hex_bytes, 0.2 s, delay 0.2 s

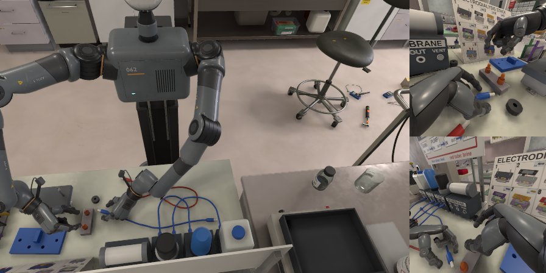R -420 983 369, 62 74 27, 39 1 -92, 19, tips 26 20 124, 26 72 125, 6 40 65, -13 38 59. L -337 1078 442, -68 73 10, 14 0 99, 19, tips 26 -21 124, 26 -72 125, 6 -40 65, -13 -37 59. Base. Camera 1937, 5 78 62, 100 -6 0

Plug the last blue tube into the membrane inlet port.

800800800800800800CD18008008008008008008008008008008008008178097F3800800800CDF7F2801800800800800800800800800800800800800800
